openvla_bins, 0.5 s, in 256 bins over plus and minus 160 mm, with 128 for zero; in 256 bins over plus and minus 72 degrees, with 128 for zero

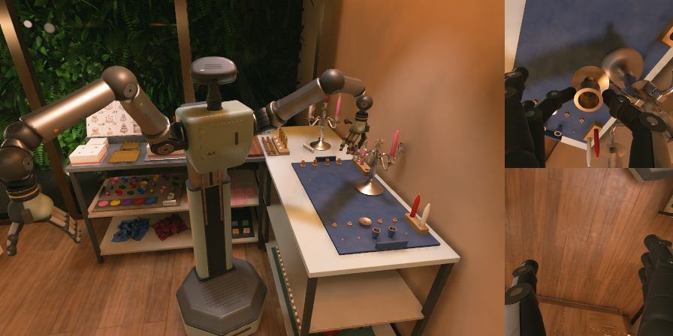R -550 195 790, -1 88 48, 89 -21 40, 126, tips 0 -75 145, 23 74 147, 0 74 147, -23 74 147. L 533 -108 1531, -2 88 47, 86 -22 46, 31, tips 0 26 145, 23 -79 145, 0 -23 147, -23 -78 144. Base. Camera 914, 1 -88 -48

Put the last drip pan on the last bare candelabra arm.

128 128 128 128 128 128 255 128 128 128 128 128 128 128 128 128 128 128 128 128 107 104 128 128 128 95 128 133 128 128 112 117 128 123 128 128 112 117 128 128 128
